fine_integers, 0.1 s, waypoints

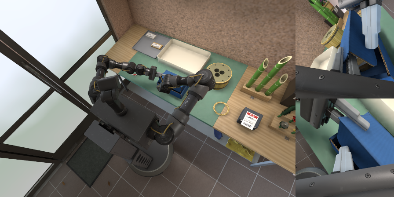R 475 20 117, 48 47 -74, 84 -50 23, 0. L 529 37 139, 26 -95 -19, -55 2 -84, 9. Base. Camera -74 -412 1217, 30 37 -88, 53 -83 -17
47457,2017,11732,-23715,-14859,-10591,0,52879,3731,13871,9110,-20991,18739,865,0,0,0

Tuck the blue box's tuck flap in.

47247,1993,11016,-23989,-14603,-10648,0,52030,3687,12813,9457,-20285,18942,556,-1,0,-2
